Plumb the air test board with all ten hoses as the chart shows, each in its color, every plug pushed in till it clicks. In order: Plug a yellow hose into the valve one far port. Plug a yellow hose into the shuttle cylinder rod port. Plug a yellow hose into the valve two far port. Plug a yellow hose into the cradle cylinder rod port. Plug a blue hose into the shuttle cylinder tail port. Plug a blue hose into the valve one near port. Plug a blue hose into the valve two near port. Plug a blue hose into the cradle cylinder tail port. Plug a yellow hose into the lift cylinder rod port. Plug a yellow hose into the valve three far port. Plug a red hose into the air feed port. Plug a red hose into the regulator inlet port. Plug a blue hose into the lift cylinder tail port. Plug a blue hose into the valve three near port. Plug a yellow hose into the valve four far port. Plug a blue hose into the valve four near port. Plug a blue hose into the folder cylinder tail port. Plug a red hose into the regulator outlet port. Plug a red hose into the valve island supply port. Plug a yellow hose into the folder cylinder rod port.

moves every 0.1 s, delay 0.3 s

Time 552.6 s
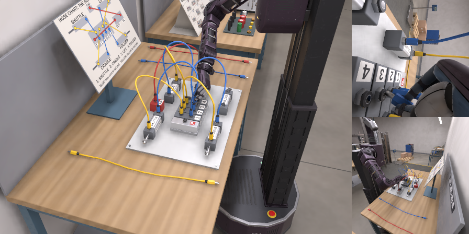C539 R520716548437568462546492411001t516530604i513550605m506538552r491536547l481536543e546663645

R503505500
R505505501
R505505501
hold
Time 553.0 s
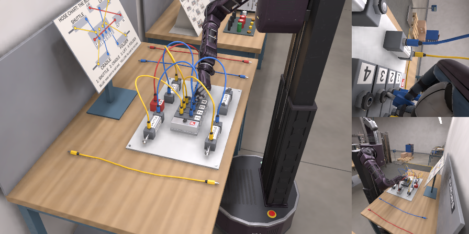C539 R520717547437567461546492411001t514530604i513550605m506538552r491536547l481536543e546664645

hold
hold
hold
R499504500
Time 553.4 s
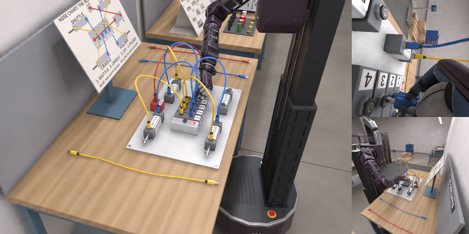C539 R522717548437567461546492412001t511531604i513550605m506538552r491536547l481536543e547665646

Rt504527486i506469482
R496500499t504524489i506472485
R493496497t503521491i505475488
R493494496t503520492i504477489
Ri504478490
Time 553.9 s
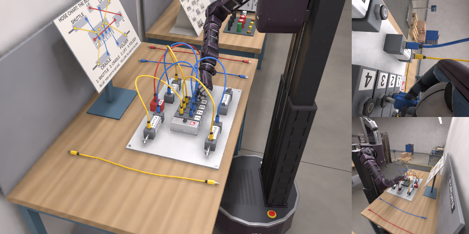C539 R522717548437567461546492412001t511530604i513550605m506538552r491536547l481536543e547664646

Rt503519493i504479491
Ri503480491
Rt503518493
Ri504481492
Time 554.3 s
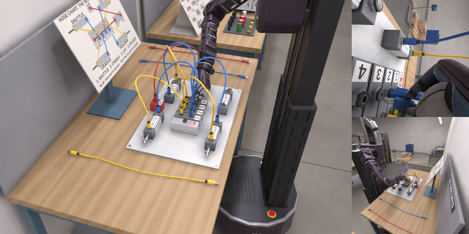C539 R519715547437568462546492411002t511530604i514550605m506538552r491536547l481536543e545663645

hold
R500501499i504482492
Rt504518494
hold
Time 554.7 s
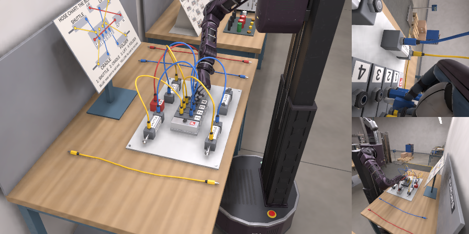C539 R519715547437568462546492411002t511529604i513550605m506538552r491536547l481536543e545663645

hold
hold
hold
hold
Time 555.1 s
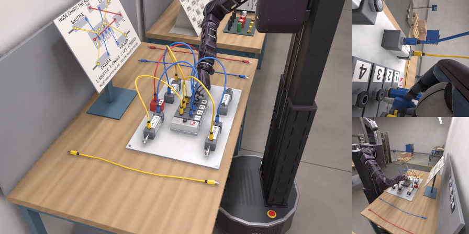C539 R519715547437568462546492411002t512528605i513549605m506538552r491536547l481536543e545663645

hold
hold
R502500500
R504500500
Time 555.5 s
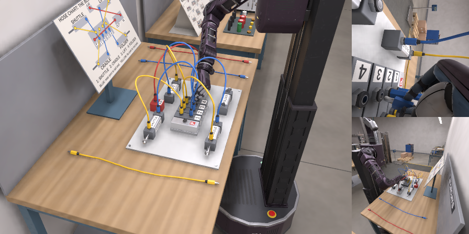C539 R519715547437568462546492411002t513528605i513549605m506538552r491536547l481536543e545663645

hold
hold
hold
hold
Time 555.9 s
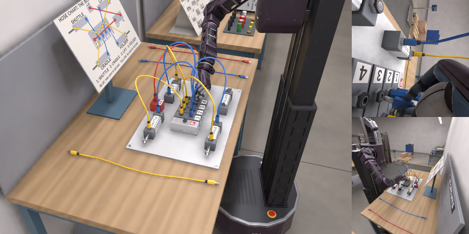C539 R520715547437568462546492411003t513528605i513549605m506538552r491536547l481536543e546663646

Rt503519493i503483493
hold
R499500498
R498500498
hold
